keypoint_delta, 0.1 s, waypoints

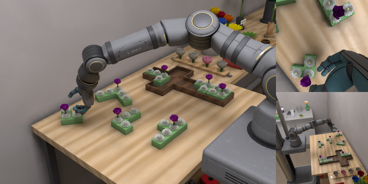R -218 545 900, -75 48 46, 41 88 -25, 30, tips 12 18 104, 18 61 106, 4 61 105. Base. Camera 647, -1 49 87, 100 1 0

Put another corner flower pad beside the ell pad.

R479517515500504494497497497t500500500i500501500m500499500 B500500500
